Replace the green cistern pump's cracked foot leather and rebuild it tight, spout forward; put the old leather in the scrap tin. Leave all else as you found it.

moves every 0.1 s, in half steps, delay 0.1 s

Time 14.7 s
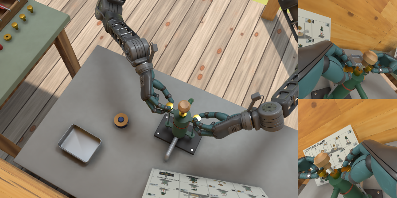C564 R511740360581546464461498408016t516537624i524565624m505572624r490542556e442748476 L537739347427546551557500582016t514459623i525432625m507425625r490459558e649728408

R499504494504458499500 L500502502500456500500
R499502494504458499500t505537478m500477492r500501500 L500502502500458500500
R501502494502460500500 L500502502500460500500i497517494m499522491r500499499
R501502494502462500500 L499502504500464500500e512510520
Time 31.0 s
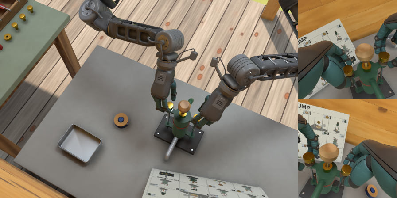C564 R515738358525596485449500414030t514526624i524568626m506573626r490540566e446718441 L538737347473595513543500590031t515474624i525425626m506431625r490460566e643717397

R488502470i500499499 L492502467i498509498m500503499
R461498485i500501500 L462500483i500504499m500499501
R452498507e465494521 L452498503i500501500
R456500525 L455500523m500498501
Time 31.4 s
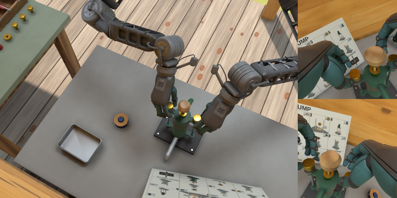C564 R511739355526595485450500413030t520522625i524567625m507567625r490540566e444717442 L534737343474596513543500590030t509478624i524433625m506433625r490460566e638717394

R462500534t495504499 L460502534t507496500i500499500
R483500538t494507499 L479502541t508493500i500499500
R517500534 L513500534t503496500
R543502514t500501500 L544500516t500499500
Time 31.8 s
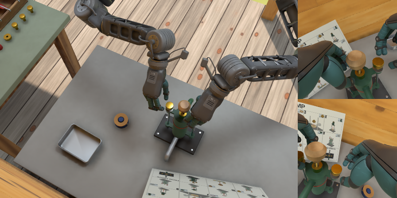C564 R507738362526595485450500414026t514527624i524568625m507567625r490540566e439718446 L530738350473596513543500590027t516474624i524432625m506432625r490460566e637719395

R549500493 L550500495
R553500478m500501500 L552502476t499501500m499508498e539482513
R547502471t501499500i500492499 L542502476m498512497
R522504465i499493499m500497499 L506504487i499505499m499513496
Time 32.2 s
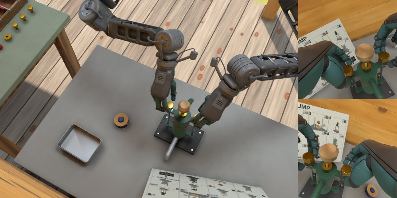C564 R515738358525596485449500414029t515526624i524569625m507573626r490540566e446718441 L537737347473595513543500590031t515474624i525424626m506431626r490460566e643716397

R488502470i499498500m500494499 L475502497i498510499m500504499
R459498485i500501500 L472502501500500500500i499510499m500499500
R453498509m500499500e466496523 L486500503i499508499m500497501
R458502526t497502500e460498528 Lm500498501
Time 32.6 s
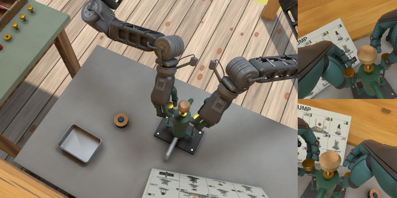C564 R511738355526595485450500413031t521521625i524567625m506567625r490540566e444717442 L535738346473596512543500590026t515474624i524433626m506433625r490460566e640717395

R468500526t493505499 Lm500499501
R499500514t493508499
R531500504t497506499
R531502500t500501500 Li500501499
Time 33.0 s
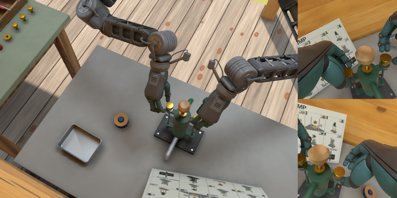C564 R509738358526595485450500413026t513527624i524568625m506567625r490540566e442718443 L534738347473596513543500590026t515474624i523435625m506431626r490460566e640717395

Rt502499500
Li499501499m501501499
R500500500
hold
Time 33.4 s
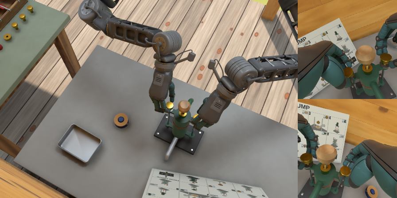C564 R511738358526595485450500414027t515526624i524568625m506567625r490540566e443718443 L534738347473596513543500590027t515474624i523433625m507431626r490460566e640717395

Li500501500
R502500500 Li500501500
Lm499501499
Lm499502499
hold
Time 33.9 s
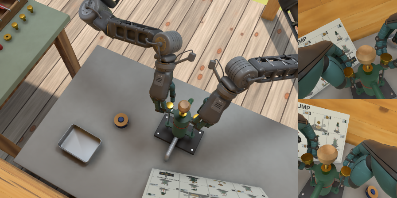C564 R511738358526595485450500413027t515526624i524568625m506567625r490540566e443718443 L534738347473596513543500590027t515474624i523433625m506432625r490460566e640717395

Li500500501
R502500500
R512500486 L512500486
R521500470 L523500469m500501500
R505500475 L507500474i500500499
R477500494 L477498494m500499501
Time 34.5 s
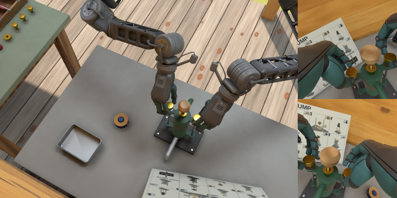C564 R514738354526595485450500413027t515525624i524568625m506567625r490540566e446717440 L537738343473596513543500590027t515474624i523433626m506433625r490460566e640717395

R457500518 L454500517
R455500531 L451502530
R471500538t494505499e468500526 L469504538t508494500
R497500539t495507499 L495500540t506492500
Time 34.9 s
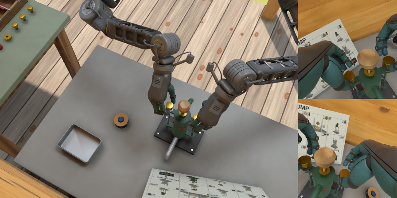C564 R507738358526595485450500414030t517523625i524568625m506567625r490540566e440718445 L530738346473596513543500590030t513477625i524433625m506432625r490460566e635718393

R531502525t498502500 L530500527t501498500
R547504503t500500501 L548502507
R552500484t501499500 L550502484
R554502473i500492499 L554502471t499501500m498510497
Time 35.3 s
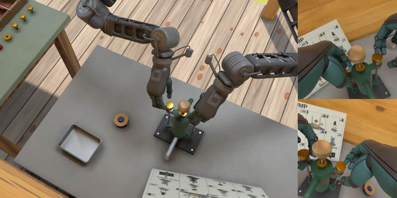C564 R510738361525596485449500414030t514526625i524575626m506568625r490540566e443718443 L533737350473595512543501590031t516473624i524433625m508422628r490460566e642717396

R537504469i499491499 L532502467m499511497
R501504463i500498500 L503504463
R469500475i500501500 L469500475m501500500
R452496495e470494516 L454498492m500498501
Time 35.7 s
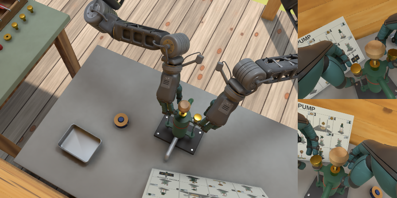C564 R515739354526596486450500413026t515526624i524566625m506568625r490540566e447717440 L538738343473596513543500590026t515474624i524432625m506435624r490460566e640717395

R455500519e460498526 L456500514
R459502532 L457504529
R473502538t495505499 L471504538t506494499m500499500
R501500538t497504500 L497500539t504494499e518498507
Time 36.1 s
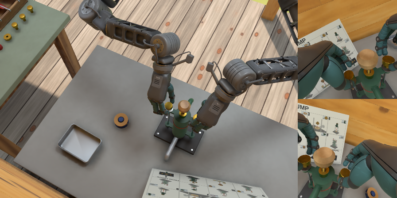C564 R507738358526595485450500414028t516524624i524568625m506568625r490540566e440717445 L529738346473596513543500590029t514476625i524432625m506433625r490460566e635719394

R535502524t500501500 L533500526t501498500
R549502503 L548500505t499500500
R547500481t501499500 L548502485
R548504475i500496500 L548504477t499501500m498510498
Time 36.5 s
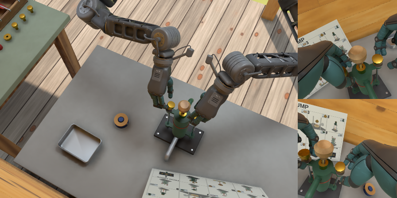C564 R511738361525596485449500414028t515526624i524572626m506568625r490540566e443718443 L534737350473595512543501590031t516473624i524432625m507424627r490460566e642717396

R519504484i500494499 L519504484m499510498
R485504495i500498500 L482504491
R467502500m500496499 L465502500i499505500m501500500
R478500502i500501500m500496499 Li500503500m500498500
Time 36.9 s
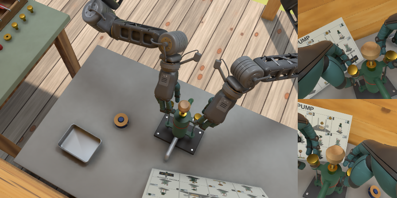C564 R513738358526595485450500413027t515526624i524567625m507569625r490540566e444718442 L536737346473596513543500590026t515474624i524431625m506435625r490460566e640717395

Rm500499500 Li500501500
Rt500503500i500497500m500497500 Lt500497500i500504500
Rt500504500i500496500m500501500 Lt500495500i500505500
Rt500504500i500496500 Li500505500
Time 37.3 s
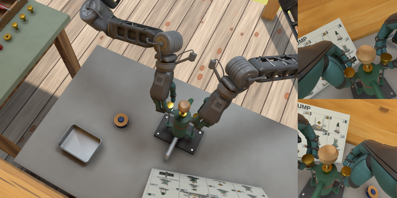C564 R512738358526595485450500413025t515527624i524566625m507567625r490540566e443718443 L534737347473596513543500590025t515473624i524435626m506433625r490460566e640717395

Rt500499500i499500500m500499500 Lt500499499i500501499
Rt500506498i499497499m500496499r500500499 Lt501492498i499504498m500504499r500500498
Rt501512496i499494498m499493498r500500497 Lt501485496i499508498m500507498r500500497
R500500500500498500500t502518495i499491498m499491497 Lt502482495i499509498m500508498
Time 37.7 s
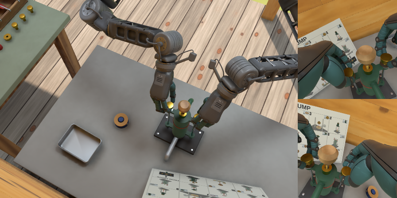C564 R511738358526595485450500413022t515529624i523565625m507567625r490540566e443718443 L534737347473596513543500590022t515471624i524436625m506433625r490460565e640717395

R500500500500488500500r500500497e489492504 L500500500500488500500m500507497r500500497
R500498498500472500500i499491498m500491497r500500497 L502498500500472500500t501485495i498509497m500508497r500500497
R500496498500464500500t501515495i499491497 L500496502500464500500t501489497i498508498m500506498
R500494498500462500500r500500497 L501494504500462500500r500500497
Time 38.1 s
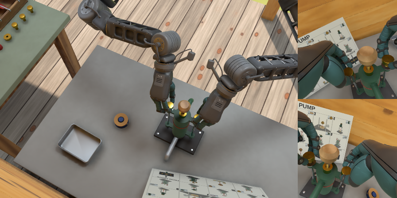C564 R512738358527596489462500408020t515530624i524564625m506566625r490540562e440717444 L534737347472596509531500595020t515470624i524437625m506434625r490460562e638718395

R502490498500464500500t501516495r500500497 L502492502500464500500
R502488498500468500500 L502488502500468500500t501487496i499509497m500507497r500499497
R500484498500476500500r500501497 L502484502500476500500r500499497
R500482500500484500500t502512497i499495499m500494498 L502482502500484500500
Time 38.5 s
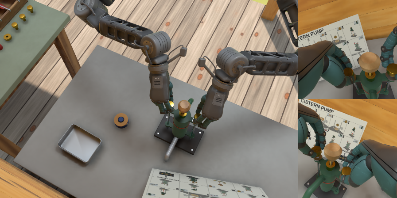C564 R512736358529596496485500401020t515530624i524564625m506566625r490540559e438715446 L535735347470595502507500600020t515470624i524437626m506434625r490459558e634719393

R500486500t502511497 L500486500t501485496m500507498r500499498
Rr500501499 L500494500t502483495i498509497
Rt501513497i499493498m500493498 Lt502482494m500508497r500498499
Rt501515496r500501499 Lt502482495
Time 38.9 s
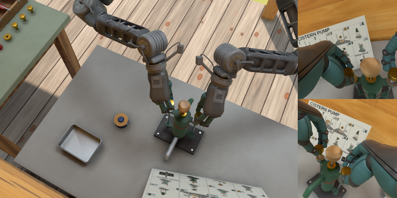C564 R512734358529596497490500401020t515530624i524564625m506566625r490542557e438715445 L535733347470595501502500600020t515471624i524437625m506434625r490458556e633719393

Rt501516495i499491497m500491497r500501499
R497502507500504500500 L506502501500504500500
R495504515500508500500 L517504503500508500500
R488508535500516500500 L536508509500516500500e550488519
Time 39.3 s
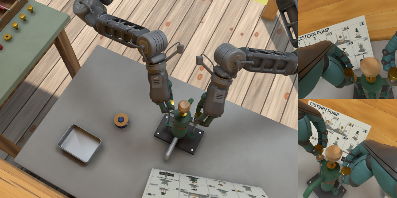C564 R511734359529596497488500401020t515530624i524563625m507566625r490543556e437715446 L535733347470595501504500600020t515470624i524437625m507434625r490457556e636718394

R481512552500524500500 L554512514500524500500
R474516568500530500500e467512541 L568516518500530500500
R473522574500534500500e471512540 L573520519500534500500
R475528570500536500500 L568526518500536500500
